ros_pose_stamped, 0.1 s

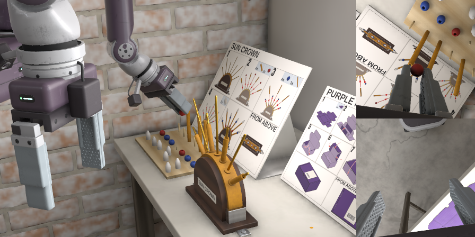R 333 -104 1074, 0 0 -100, 0 100 0, 94. L 191 580 920, 48 43 -76, -85 43 -29, 17. Base. Camera 653 -516 1317, -37 86 -34, 92 38 -5
right_pose: {position: {x: 0.3335, y: -0.1042, z: 1.0739}, orientation: {x: 0.000, y: -1.000, z: 0.001, w: 0.001}}
right_gripper: {position: 0.0940}
left_pose: {position: {x: 0.1915, y: 0.5800, z: 0.9199}, orientation: {x: -0.530, y: 0.775, z: 0.044, w: 0.341}}
left_gripper: {position: 0.0168}
base: {forward: 0.0000, left: 0.0000, turn_left: 0.000}

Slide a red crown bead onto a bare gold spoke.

right_pose: {position: {x: 0.3336, y: -0.1041, z: 1.0739}, orientation: {x: 0.000, y: -1.000, z: 0.000, w: 0.001}}
left_pose: {position: {x: 0.2092, y: 0.5577, z: 0.9524}, orientation: {x: -0.495, y: 0.786, z: -0.024, w: 0.368}}
left_gripper: {position: 0.0122}
